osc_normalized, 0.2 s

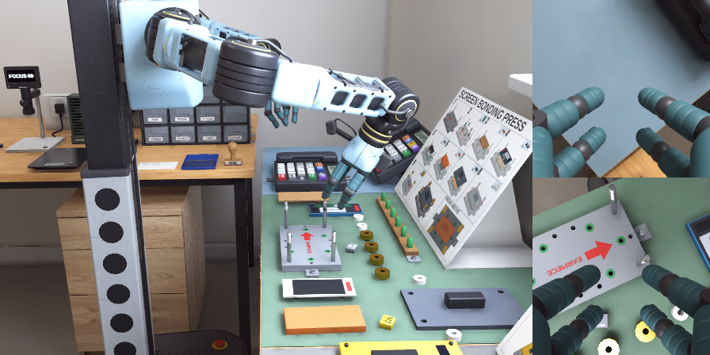R 382 -333 106, -39 25 -89, 53 85 1, 31, tips 19 -23 131, 19 24 131, -19 24 132, -19 -23 131. L 374 286 112, 21 -23 -95, -74 -68 0, 25, tips 19 20 131, 19 -21 131, -19 -21 131, -19 20 131. Base. Camera 110 -1344 501, 12 94 -33, 99 -13 -2

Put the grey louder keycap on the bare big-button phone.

[0.007, -0.088, -0.251, 0.004, 0.007, -0.014, 0.46, 0.000, 0.000, 0.000, 0.000, 0.000, 0.000, 0.000, 0.000, 0.000, 0.000, 0.000, 0.000, 0.000, 0.000, 0.000, 0.000, 0.000, 0.000, 0.56, 0.000, 0.000, 0.000, 0.000, 0.000, 0.000, 0.000, 0.000, 0.000, 0.000, 0.000, 0.000, 0.000, 0.000, 0.000]
